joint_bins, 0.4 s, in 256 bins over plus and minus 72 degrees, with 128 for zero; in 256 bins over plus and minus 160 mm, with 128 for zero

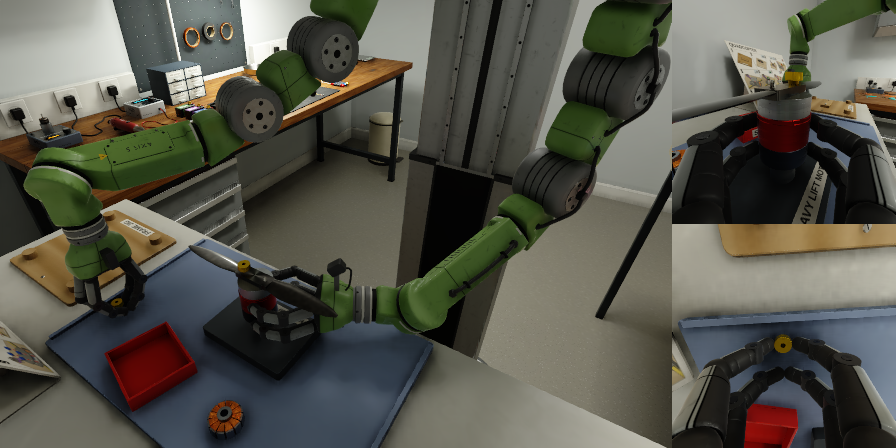R joints 24 31 18 38 150 107 -57, 575 -401 28, 0 8 -100, -100 2 0, 18, tips 19 -18 147, 18 16 147, -18 7 143, -18 -7 143. L joints -27 -17 28 56 134 -46 -27, 466 -147 86, 51 -86 0, -86 -51 0, 49, tips 19 32 146, 18 -33 146, -18 -34 146, -18 33 146. Torso joints 824. Base. Camera 784 212 549, -69 -46 -56, -56 83 0

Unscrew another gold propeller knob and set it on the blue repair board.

128 119 142 137 119 147 127 58 128 124 127 128 133 127 128 138 130 128 119 130 128 128 128 128 128 128 128 70 128 128 128 128 128 128 128 128 128 128 128 128 128 128 128 128
